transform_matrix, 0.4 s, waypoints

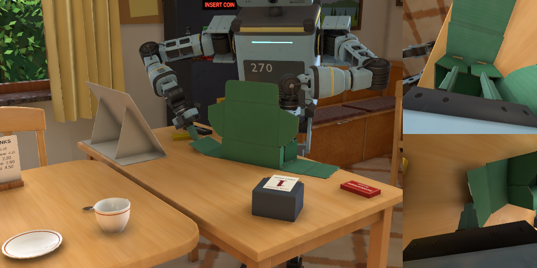R 359 -265 33, 13 50 -86, 21 83 52, 0. L 458 130 89, 1 0 -100, 97 -25 1, 51. Base. Camera 2043 403 541, -90 -34 -26, -35 94 -1
right matrix: -0.968 0.213 0.131 0.359 0.250 0.828 0.501 -0.265 -0.002 0.518 -0.855 0.033; gripper: 0.000
left matrix: 0.245 0.969 0.009 0.458 0.969 -0.245 -0.003 0.130 0.000 0.009 -1.000 0.089; gripper: 0.051
base: 0.000 0.000 0.000

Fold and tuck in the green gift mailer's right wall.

right matrix: -0.969 0.210 0.132 0.370 0.248 0.818 0.519 -0.219 0.001 0.535 -0.845 0.092; gripper: 0.015
left matrix: 0.245 0.970 0.010 0.457 0.970 -0.245 -0.006 0.131 -0.004 0.012 -1.000 0.082
